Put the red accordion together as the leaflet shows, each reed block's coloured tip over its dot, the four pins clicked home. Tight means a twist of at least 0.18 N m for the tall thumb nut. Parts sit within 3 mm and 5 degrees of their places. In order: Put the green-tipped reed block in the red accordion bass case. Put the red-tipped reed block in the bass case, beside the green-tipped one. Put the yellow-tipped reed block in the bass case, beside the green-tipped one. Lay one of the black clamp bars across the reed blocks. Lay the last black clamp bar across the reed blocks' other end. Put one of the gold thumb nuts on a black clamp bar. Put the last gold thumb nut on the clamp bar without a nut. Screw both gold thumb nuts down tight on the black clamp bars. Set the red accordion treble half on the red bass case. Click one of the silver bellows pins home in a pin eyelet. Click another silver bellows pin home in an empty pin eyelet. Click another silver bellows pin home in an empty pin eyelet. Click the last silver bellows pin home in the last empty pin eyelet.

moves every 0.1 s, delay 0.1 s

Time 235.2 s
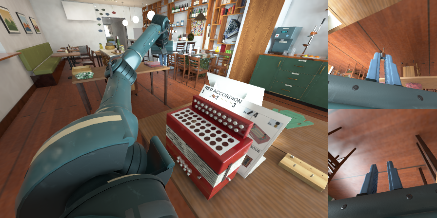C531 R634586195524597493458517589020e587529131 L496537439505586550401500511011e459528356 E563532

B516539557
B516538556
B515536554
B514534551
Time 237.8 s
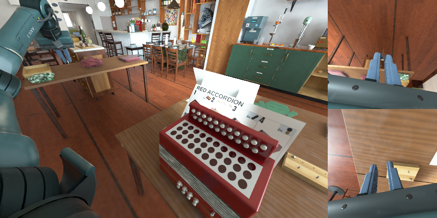C536 R621584296523597511409517538020e628527218 L355535384471586541419500442011e383527299 E521536

E396511
E431507
hold
hold
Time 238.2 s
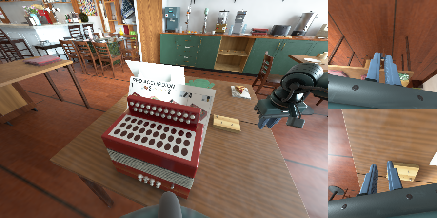C538 R588583336517597518401517503020e623527266 L308535324458587527445500416011e365526254 E500538

hold
hold
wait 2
R500498500 L502501500
R499487499 L513508501498499496500
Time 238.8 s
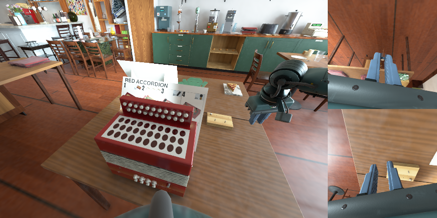C538 R586583338517597519401517501020e623526268 L307535320458586527447500415011e365526251 E499538

R496475497499502500492 L525516501496499492500
R483474486497510502500 L538524502494498488500
R468479474494519503500 L547529503494498485500
R458485467493524504500 L551531503493498484500
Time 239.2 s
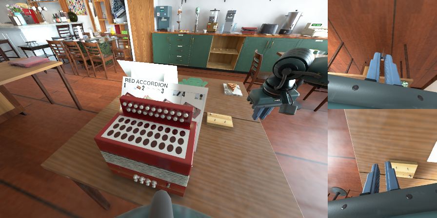C538 R581574334516598514402515510012e621523270 L319542321468593520449501414011e364529250 E499538

R455488466492526504500e486483516 L552531502492498483500
R454490465492528505500e485483516 L554531502492498483500
R452491466492529506500e485485515 L554531503493497483500
R452492470492529507500e486488514 L553531503493497483500
